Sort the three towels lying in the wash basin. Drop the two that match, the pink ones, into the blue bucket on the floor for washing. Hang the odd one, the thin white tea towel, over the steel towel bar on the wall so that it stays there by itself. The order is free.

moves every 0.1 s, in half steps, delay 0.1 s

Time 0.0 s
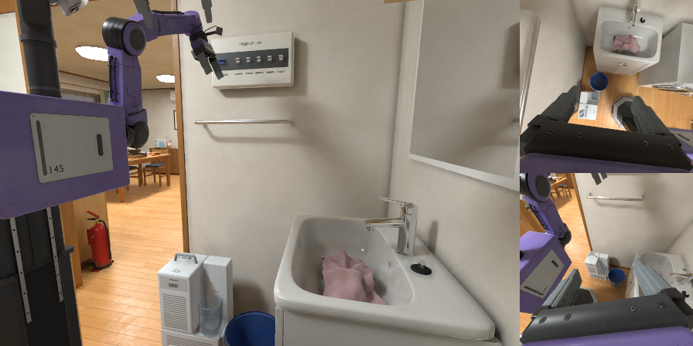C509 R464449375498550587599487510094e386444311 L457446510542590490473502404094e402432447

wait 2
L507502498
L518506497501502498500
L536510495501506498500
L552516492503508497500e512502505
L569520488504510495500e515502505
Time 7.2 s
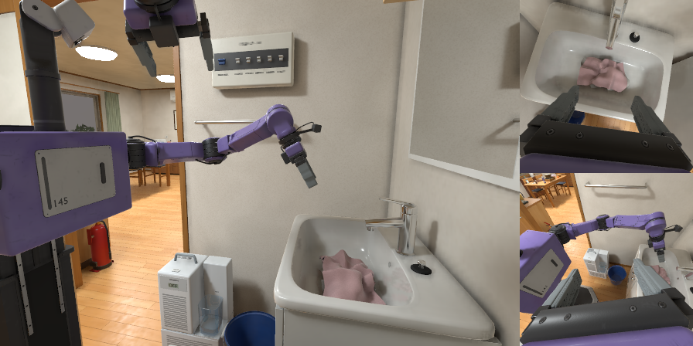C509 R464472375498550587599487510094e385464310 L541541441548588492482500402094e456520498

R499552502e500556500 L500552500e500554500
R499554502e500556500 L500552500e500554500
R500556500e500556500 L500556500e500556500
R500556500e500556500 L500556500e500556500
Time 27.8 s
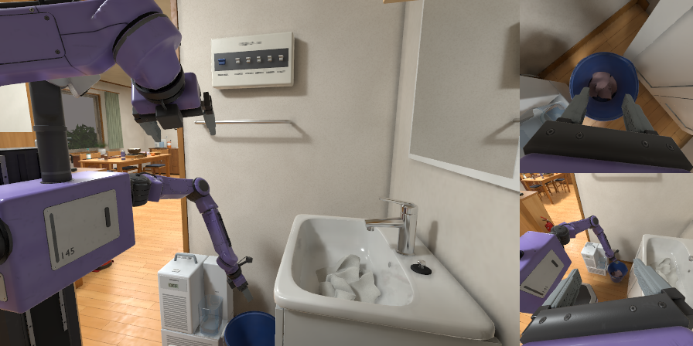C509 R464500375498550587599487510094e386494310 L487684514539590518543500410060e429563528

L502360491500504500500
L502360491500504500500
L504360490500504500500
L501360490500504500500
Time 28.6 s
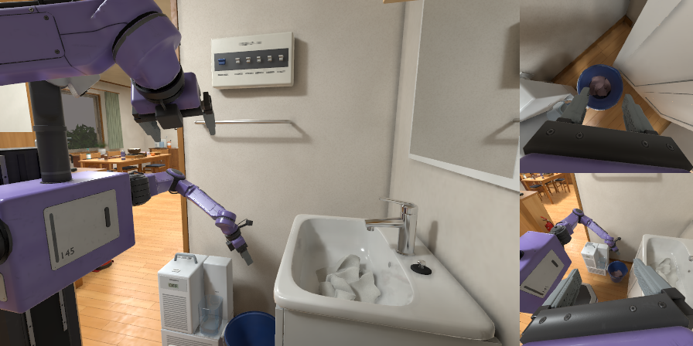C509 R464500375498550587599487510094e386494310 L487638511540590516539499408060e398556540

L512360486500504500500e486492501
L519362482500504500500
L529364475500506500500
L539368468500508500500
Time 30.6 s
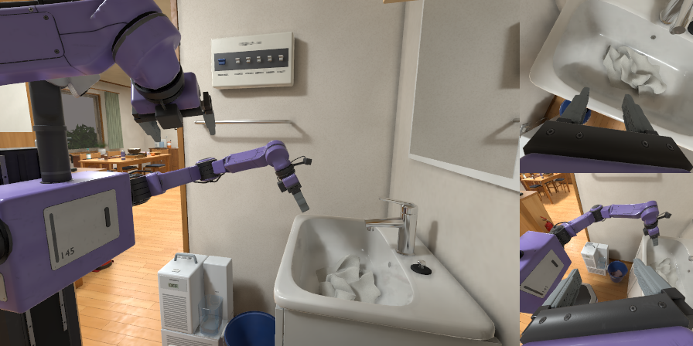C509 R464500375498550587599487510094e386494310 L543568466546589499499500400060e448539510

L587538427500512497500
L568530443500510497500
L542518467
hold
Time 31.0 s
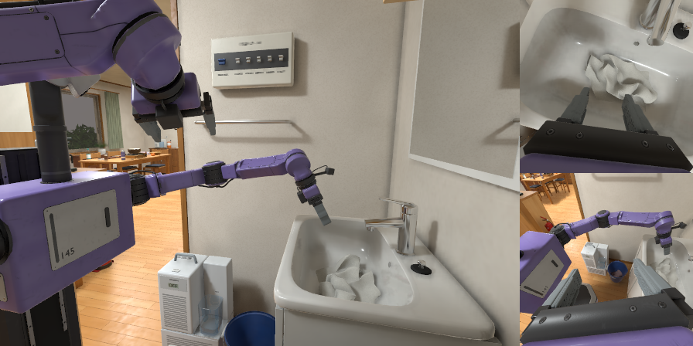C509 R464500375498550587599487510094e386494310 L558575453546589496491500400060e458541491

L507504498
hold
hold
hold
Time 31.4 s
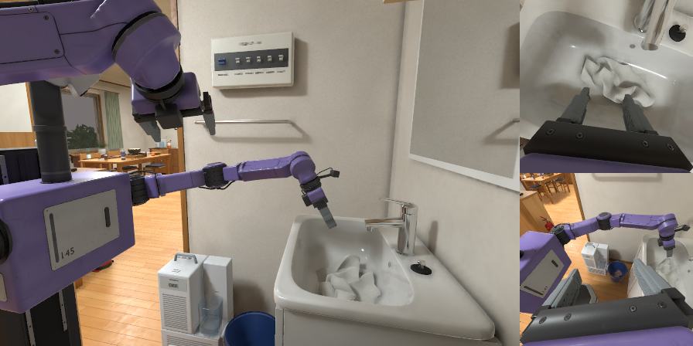C509 R464500375498550587599487510094e386494311 L560576451547588495490499400060e459541488

L510520501500500497500
L521544500500500494500
L537582500499500489500
L550608501499500486500
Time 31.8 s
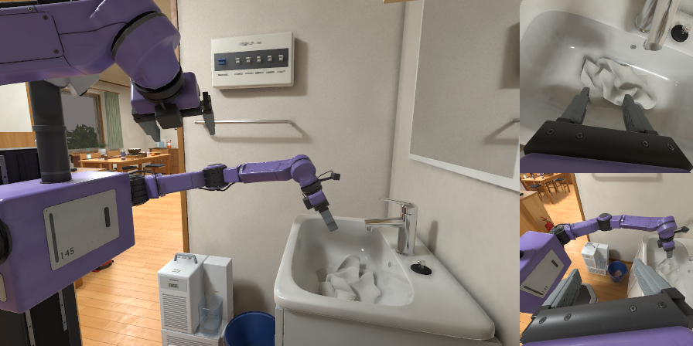C509 R464500375498550587599487510094e386494311 L562580451548587495490500400060e459542487

L551624499500500484500
L545628500501500487500
L534624498
L524618497500500494500
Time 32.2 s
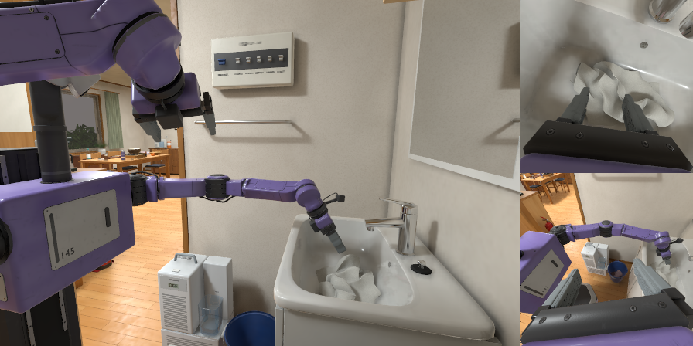C509 R464500375498550587599487510094e386494311 L570599451555584495490500400060e461552483

L517600496
L511580496
L507548498
hold
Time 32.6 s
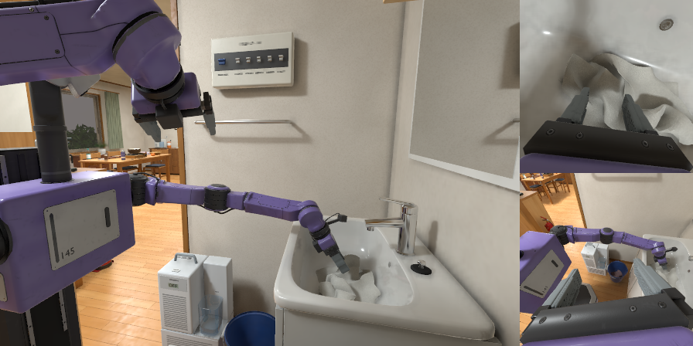C509 R464500375498550587599487510094e386494311 L573615450556583495490500400060e461560475

hold
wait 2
L500502500
L500506500
L500512500
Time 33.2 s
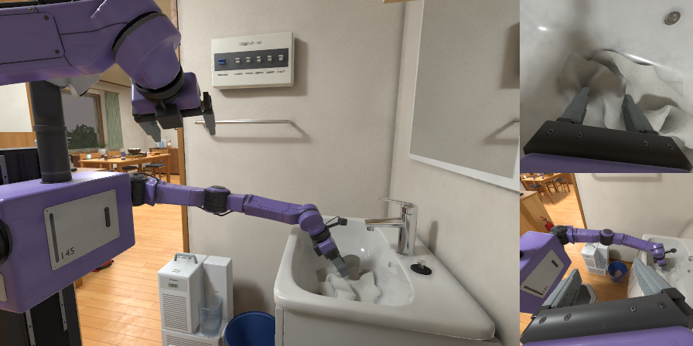C509 R464500375498550587599487510094e386494311 L573617450556583495490500400060e461561474

L500514500
L500514500
L500514500
L500516500
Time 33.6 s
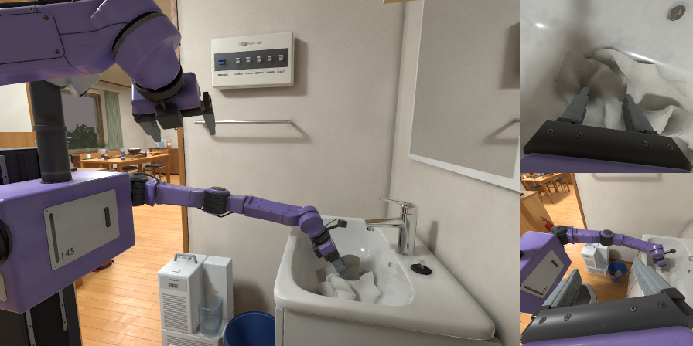C509 R464500375498550587599487510094e386494311 L573619450556583495490500400060e461562473

L500516500
L500516500
L500514500
L500514500
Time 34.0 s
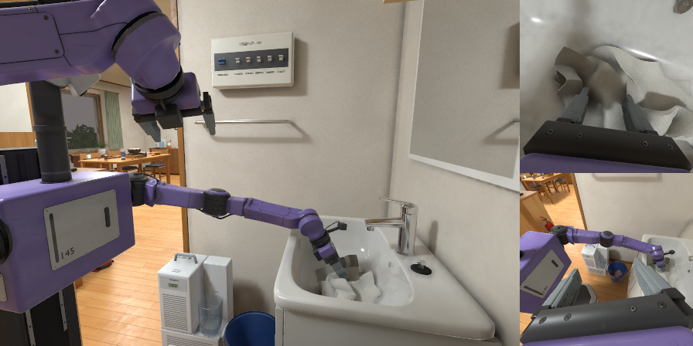C509 R464500375498550587599487510094e386494311 L573622450556583495490500400060e461563471

L500514500
L500516500
L500500500
hold
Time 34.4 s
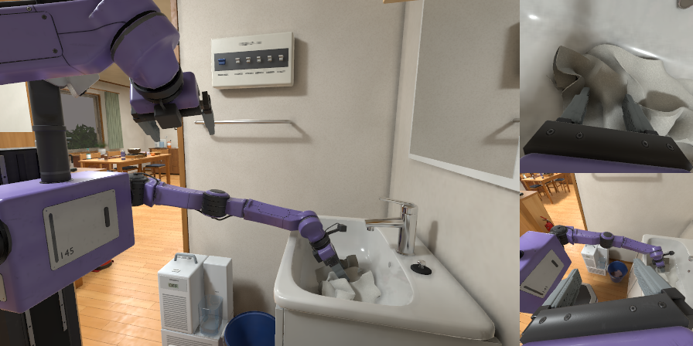C509 R463500375498550587599487510094e386494311 L573623450557582495490501400060e461564469

hold
hold
hold
hold
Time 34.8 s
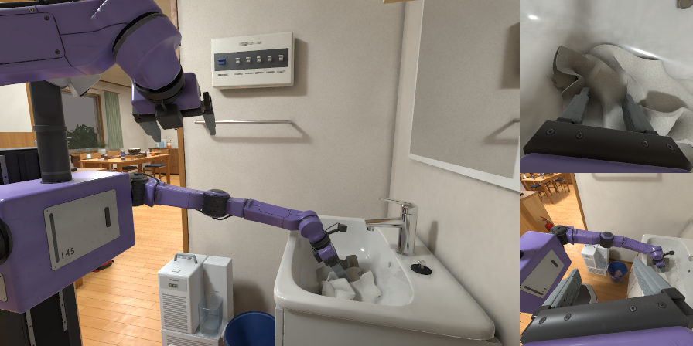C509 R464500375498550587599487510094e386494310 L573623450556583495490501400060e461564470

L500504500
L500506500
hold
hold
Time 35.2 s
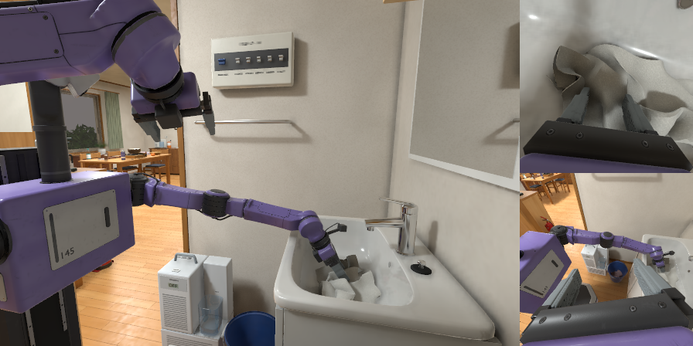C509 R464500375498550587599487510094e386494311 L573623450556583495490501400060e461564470

hold
L500506500499500502490
L500506500499500502490
L500506500499500502490
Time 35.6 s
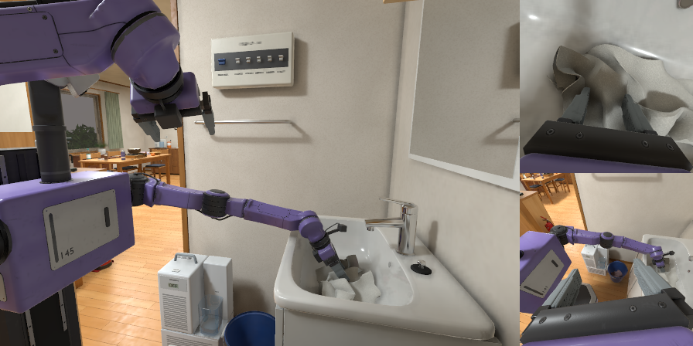C509 R463500375498550587599487510094e386494311 L573623450556583495490501400050e461564469

L498506499499500502490
L498506499499500502490
L498506499499500502490
L500506500500500500490
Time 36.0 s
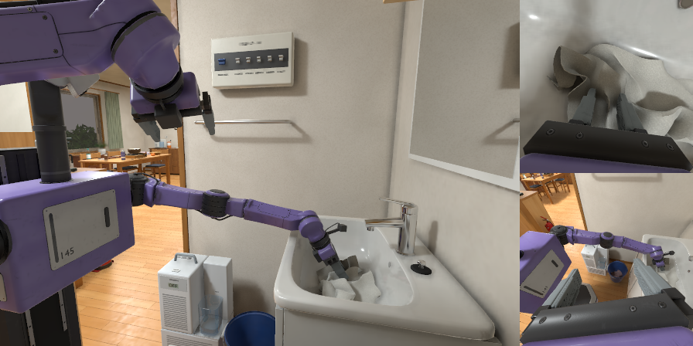C509 R463500375498550587599487510094e386494311 L573623450556583495490501400031e461564469

L500506500500500500490
L498506499500500500490
L500506500499500502490
L500506500499500502490
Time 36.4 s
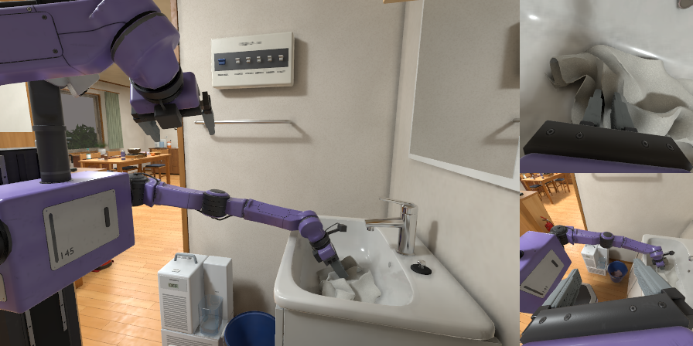C509 R463500375498550587599487510094e386494310 L573623450556582495490501400012e461564470

L500506500499500502494
L500506500500500500494
hold
hold
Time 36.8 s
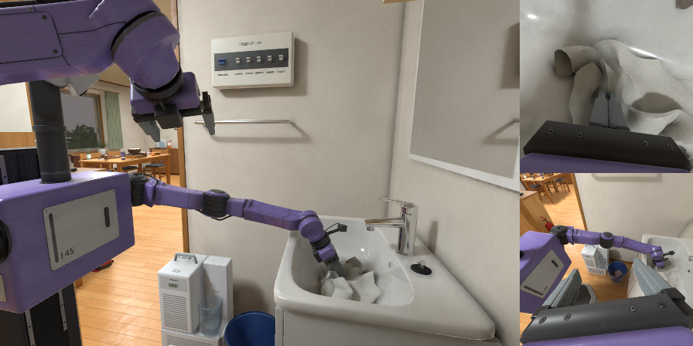C509 R463500375498550587599487510094e386494310 L573623450556583494490500400005e461564469

hold
hold
L500508503502500501490
hold
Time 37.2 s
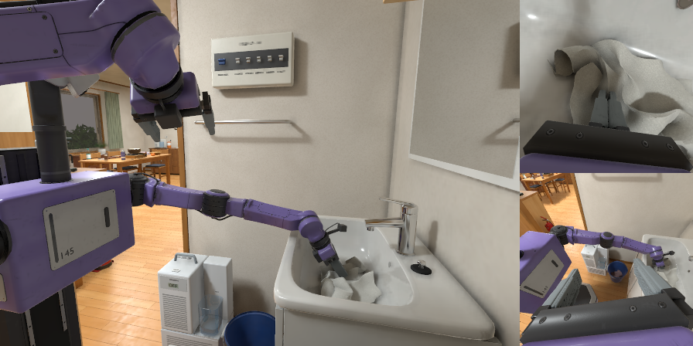C509 R463500375498550587599487510094e386494311 L573623450556583494490500401002e461564469

hold
L500506500500500500500
L500506500
hold
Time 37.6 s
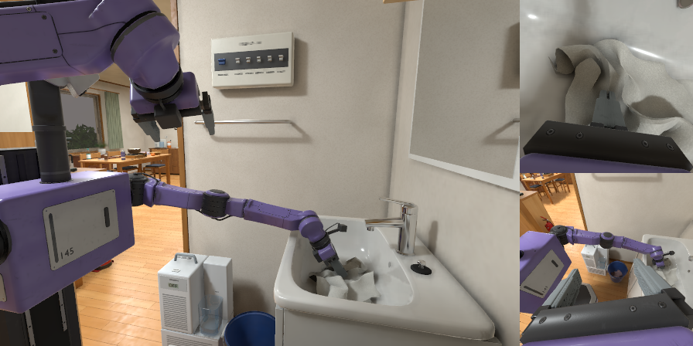C509 R463500375498550587599487510094e386494311 L573623450556583495490500401002e461564469

hold
hold
L495486503
L487462502
L476426503
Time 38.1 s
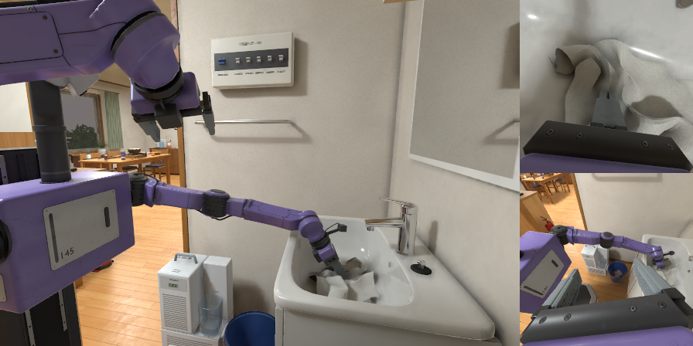C509 R464500375498550587599487510094e386494310 L573623450556583495490500401002e461564470

L465396504498500499500
L459378504
L458372506
L459372504
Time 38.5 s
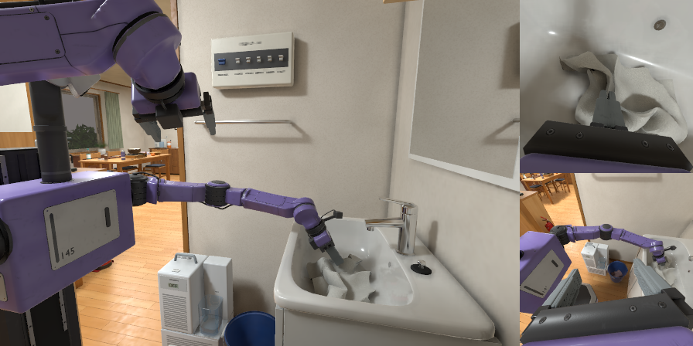C509 R464500375498550587599487510094e386494310 L568609451557582494490500400002e460557486

L460372503
L460370503
L462368504500498503500
L464368505
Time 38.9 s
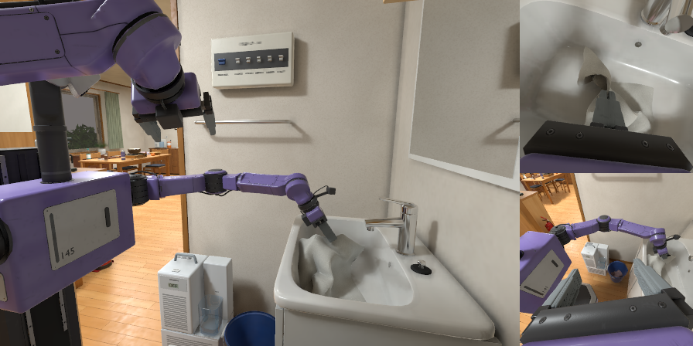C509 R464500375498550587599487510094e386494310 L562588451557582494490500400002e457547495

L463368503
L463370503500500503500
L463368503e490448499
L463368503500500503500
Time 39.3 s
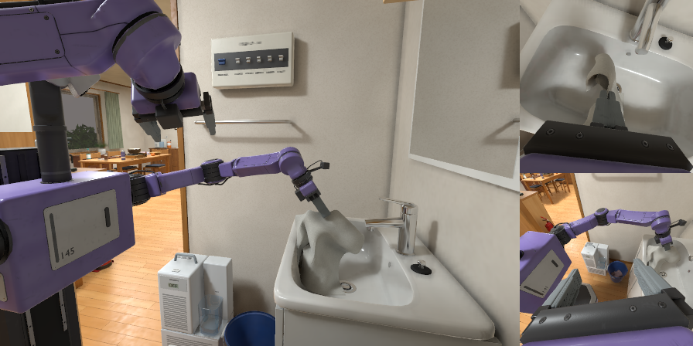C509 R464500375498550587599487510094e386494310 L556567452556582495491500400002e455538498

L463370503500500503500
L465370501
L465374501500500503500
L469390502
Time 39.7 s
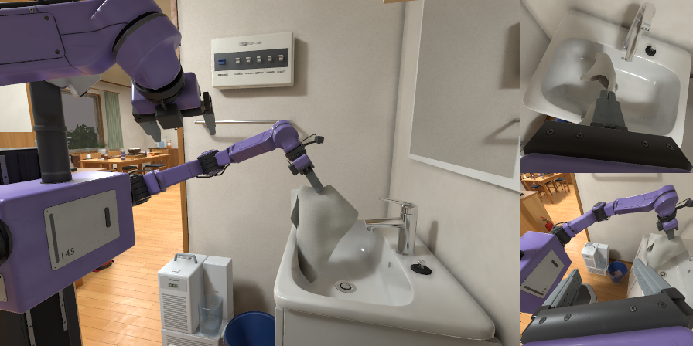C509 R464500375498550587599487510094e386494311 L550546453555583495491500400002e453529497

L476414503
L485448502502500501500
hold
hold
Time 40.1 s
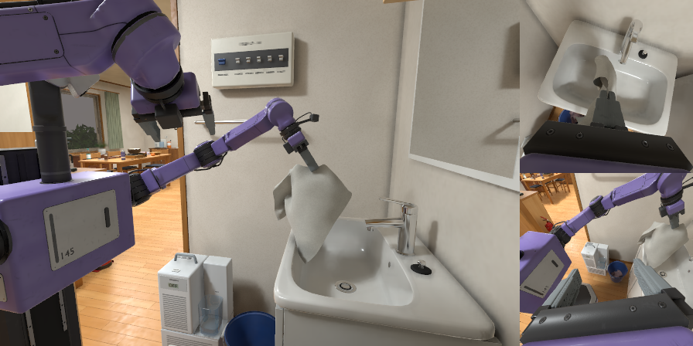C509 R464500375498550587599487510094e386494311 L545530453554584494491500400002e451521494

hold
hold
L500498500
hold
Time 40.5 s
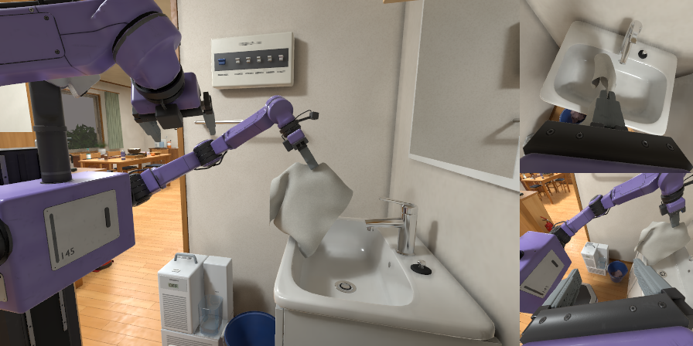C509 R464500375498550587599487510094e386494311 L545529453554584495491500400002e451521493

hold
hold
hold
hold
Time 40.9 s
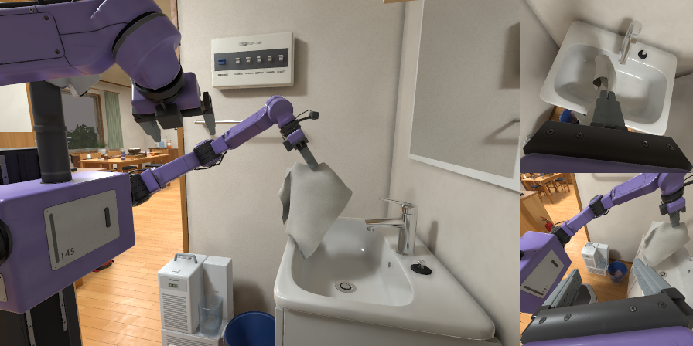C509 R464500375498550587599487510094e386494311 L545529453554584495491500400002e451521493

hold
L500500500
hold
hold
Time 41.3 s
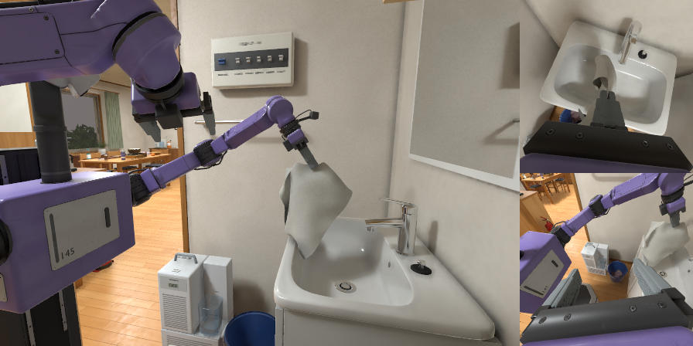C509 R464500375498550587599487510094e386494311 L545529453554584495491500400002e451521493

hold
hold
hold
hold
